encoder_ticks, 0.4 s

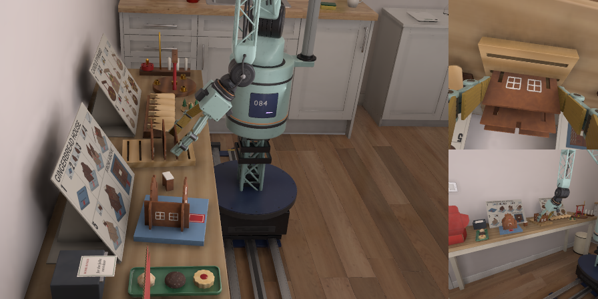R joints 19 43 133 -107 39 -6, 565 -396 58, 3 -64 -77, 100 4 0, 125. Torso joints 95. Base. Camera 2137 -440 944, -86 12 -50, 10 99 6
2262,2542,3559,832,2489,1982,125,95,0,0,2048

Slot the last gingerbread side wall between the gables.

2262,2519,3560,854,2483,1954,115,95,0,0,2048
